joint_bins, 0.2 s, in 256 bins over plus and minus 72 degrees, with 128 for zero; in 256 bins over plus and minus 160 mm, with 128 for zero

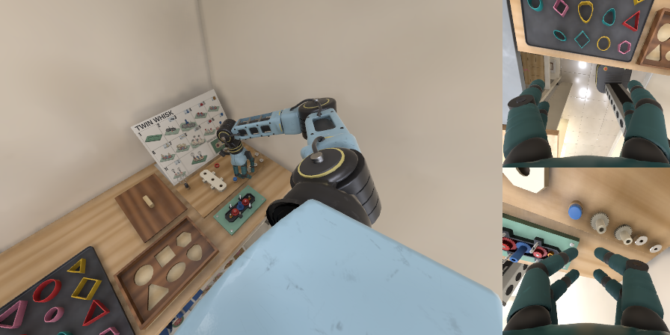R joints 50 71 -75 88 -100 85 -86, 369 -444 83, -31 -7 -95, 23 -97 -1, 21, tips 19 -19 131, 19 19 130, -19 18 130, -19 -19 130. L joints -45 80 54 132 90 -101 125, 328 363 288, 0 0 -100, 0 -100 0, 112, tips 19 66 131, 19 -66 131, -19 -66 131, -19 66 131. Torso joints 875. Base. Head -56 51. Camera 95 -64 690, 35 -53 -77, -83 -56 0

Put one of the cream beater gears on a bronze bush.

130 125 128 121 127 130 124 54 128 126 129 128 130 129 128 130 129 128 126 129 128 128 128 128 128 128 128 255 128 128 128 128 128 128 128 128 128 128 128 128 128 128 128 128 128 128
